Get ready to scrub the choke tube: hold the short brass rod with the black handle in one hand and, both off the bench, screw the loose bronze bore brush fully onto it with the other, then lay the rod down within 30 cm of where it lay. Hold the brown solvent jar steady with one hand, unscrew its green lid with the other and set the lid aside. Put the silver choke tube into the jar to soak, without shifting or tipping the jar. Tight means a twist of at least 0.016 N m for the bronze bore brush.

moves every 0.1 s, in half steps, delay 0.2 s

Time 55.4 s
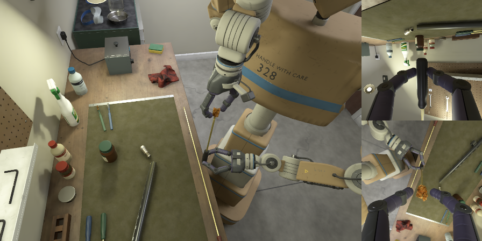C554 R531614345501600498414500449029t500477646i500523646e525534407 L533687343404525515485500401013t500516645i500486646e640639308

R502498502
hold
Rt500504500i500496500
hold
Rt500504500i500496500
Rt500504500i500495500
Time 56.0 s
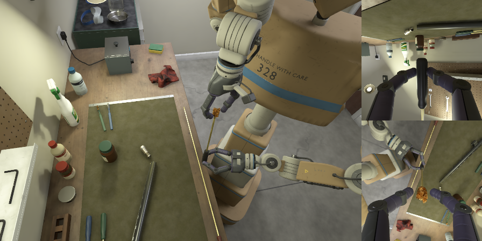C554 R531614345501600498414500449026t500479646i500521646e526534407 L533687343404525515485500401013t500516645i500486646e640639308

Rt500504500
Rt500504500i500495500
Rt500501500i500498500
Rt500503498i500493497
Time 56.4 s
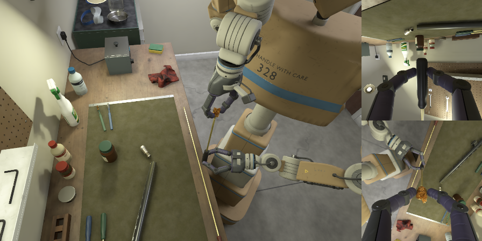C554 R531614345501600498414500449017t500483646i500516647e526534407 L533687343404525515485500401013t500515645i500486646e640639308

Rt500507497i500489495
hold
R502496504500508500500t500508497i500489496
R502496504500544498500
R500498502500582498500
R500498502502600498500t500508497i500488496
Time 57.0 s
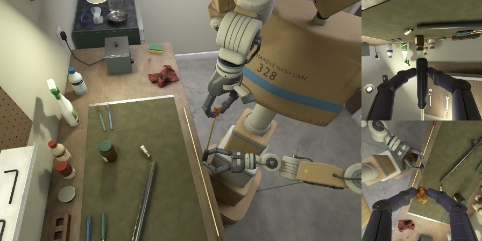C554 R531614345502600498408501462015t500484645i500515646e525535407 L533687343404525515485500401013t500515645i500486646e640639308

R502496502502602498500
R502496502502606500500
R502498504502606500500
R504498504502604498500
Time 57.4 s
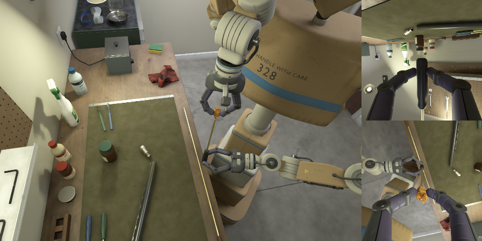C554 R530614345502600498407502537015t500484645i500515646e521537405 L533687343404525515485500401013t500515645i500486646e640639308

R502498504502604498500
R502498504502604498500e495510488
R502496502502606498500e502504494
R502496504502602498500e504502496
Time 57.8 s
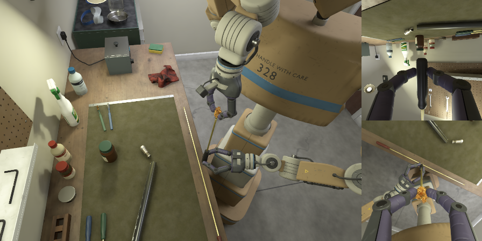C554 R531614345502600498462503592015t500484645i500515646e518540403 L533687343404525515485500401013t500516645i500486646e640639308

R502498504502602500500e504502496
R502498502502604500500e504500496
R502496502502606498500
R502498504502606498500e502502496
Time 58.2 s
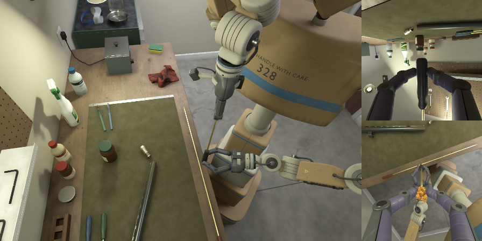C554 R531614345501600498537501593015t500484645i500515646e518540402 L533687343404525515485500401013t500516645i500486646e640639308

R502498504502604498500e506498500
R502496504502604498500e504502496
R502496502502606498500e502502496
R502498502502604498500e504500498
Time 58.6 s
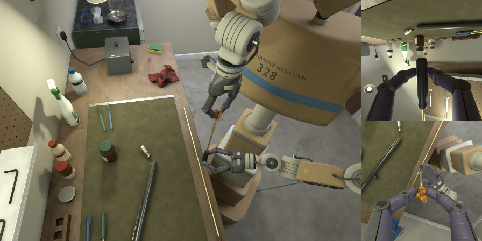C554 R531614345502600498593499538015t500484645i500515646e518540402 L533687343404525515485500401013t500516645i500486646e640639308

R502498504502606498500
R500498504502604498500e502502496
R500496502502604498500
R502496504502602500500e504502496
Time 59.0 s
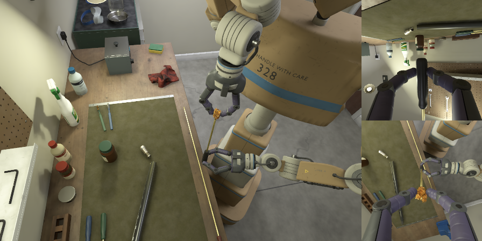C554 R531614345502600498592498460015t500484645i500515646e518540402 L533687343404525515485500401013t500516645i500486646e640639308

R502498504502604498500e506498500
R502498504502604498500e504500498
R502496502502602498500e500502496
R502496502502602498500e502502496
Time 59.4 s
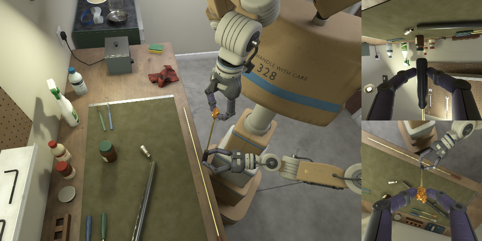C554 R531614345502600498536498407015t500484645i500515646e518540402 L533687343404525515485500401013t500516645i500486646e640639308

R502498502502596500500
R502498504500562500500e500504496
hold
R500496504500504500500
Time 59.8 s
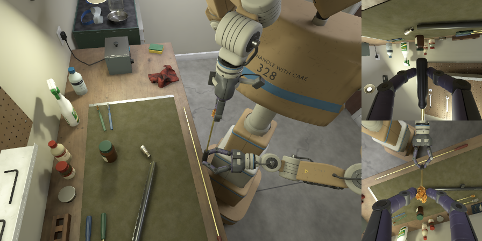C554 R531614345502600498473499404015t500484645i500515646e518541402 L533687343404525515485500401013t500516645i500486646e640639308

hold
hold
Rt500506498i500491497
Rt500502499i500497499
Rt500499500i500501500
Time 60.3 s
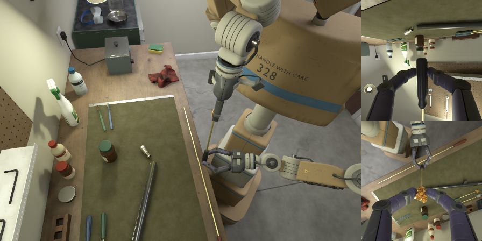C554 R531614345502600498471499404016t500483646i500515646e518540402 L533687343404525515485500401013t500516645i500486646e640639308

Rt500497500i500503500
R502498504t500495500i500505500
Rt500494500i500507500
Rt500496500i500505500
hold
R502498504500492500500
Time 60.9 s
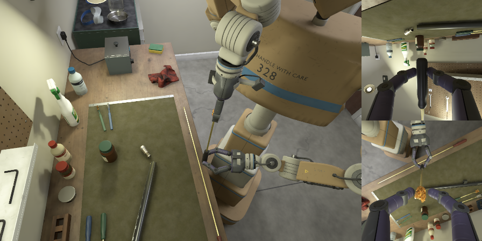C554 R531614345502600498472499404028t500477646i500521647e518540402 L533687343404525515485500401013t500516645i500486646e640639308

R502498504498456500500
R502498502498416502500
R502498502498398502500
R502496502498398502500e519486509
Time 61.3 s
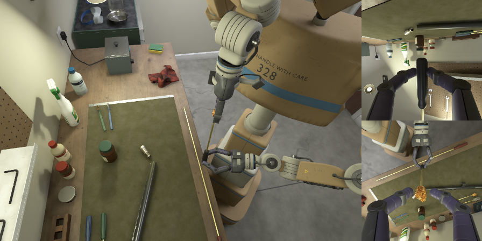C554 R531614345502600498494498400030t500476646i500523646e519539403 L533687343404525515485500401013t500516645i500486646e640639308

R502498504498396502500
R502498504498396502500
R500498504498396502500
R500498502498394502500e504500498
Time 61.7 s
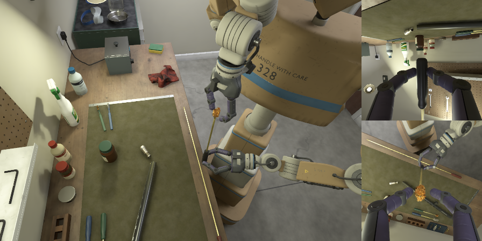C554 R531614345501600498566498425030t500476646i500523646e522536405 L533687343404525515485500401013t500516645i500486646e640639308

R502496502498396500500
R502496502498396500500e500502496
R502498504498396502500e498504494
R502498504498396502500
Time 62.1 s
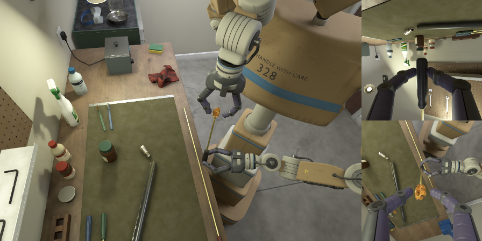C554 R531614345502600498600498496030t500476646i500523646e523536406 L533687343404525515485500401013t500516645i500486646e640639308

R502498502498398502500e504502496
R502498504496396502500e498504494
R502498504498394502500e498504494
R500496502498398502500
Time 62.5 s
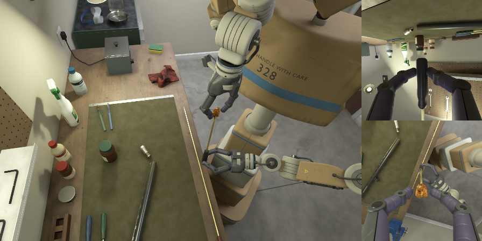C554 R531614345502600498574500568030t500476646i500523646e523536406 L533687343404525515485500401013t500516645i500486646e640639308

R502498502498396502500e502502496
R502498504498396502500e496506494
R500498502498396502500
R500498502498396502500e504500498
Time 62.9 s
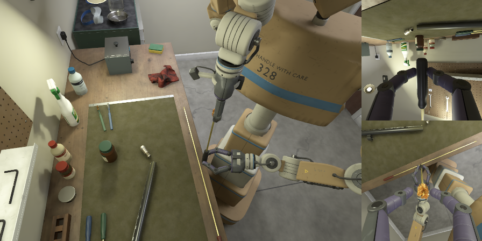C554 R531614345502600499504501600030t500476646i500523646e523536406 L533687343404525515485500401013t500516645i500486646e640639308

R502498504498396502500e498504496
R502498504498394502500e496504494
R502498502498394502500
R502498502498398500500e502502496
